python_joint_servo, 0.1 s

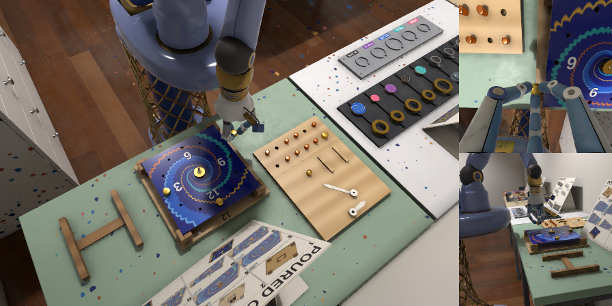R joints -38 33 -50 138 57 32 59, 366 -36 78, 1 1 -100, -48 -88 -2, 13, tips 0 -15 146, 13 8 146, -13 7 146. Torso joints 586. Base. Camera 721 -294 715, -41 29 -86, 55 83 1
arm.servo_j([-0.659, 0.584, -0.881, 2.406, 0.987, 0.552, 1.029])
arm.gripper.move(0.013)
arm.move_thumb(0.000, -0.015, 0.146)
arm.move_index(0.013, 0.008, 0.146)
arm.move_middle(-0.013, 0.007, 0.146)
torso.move(0.586)
base.move(0.000, 0.000, 0.000)

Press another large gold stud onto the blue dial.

arm.servo_j([-0.472, 0.576, -0.900, 2.435, 0.991, 0.542, 0.810])
arm.gripper.move(0.000)
arm.move_thumb(0.000, -0.007, 0.142)
arm.move_index(0.004, 0.003, 0.141)
arm.move_middle(-0.003, 0.000, 0.141)
